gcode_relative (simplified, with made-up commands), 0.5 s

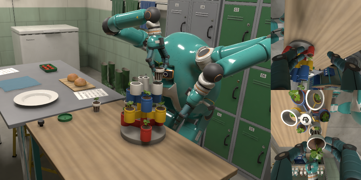R 335 163 358, -2 24 -97, -100 -6 0, 44, tips 0 -30 145, 12 31 146, -12 31 147. L 379 365 201, 18 -40 -90, 91 42 0, 61, tips 0 40 146, 12 -39 147, -12 -39 147. Base. Camera 1118 1011 675, -57 -74 -35, -80 60 3

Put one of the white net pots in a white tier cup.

T1 G91 G1 X3.2 Y-1.4 Z-47.3 A-0.5 B1.0 C0.3 S29.4
T2 G91 G1 X0.0 Y0.0 Z0.0 A0.0 B0.0 C0.0 S62.1
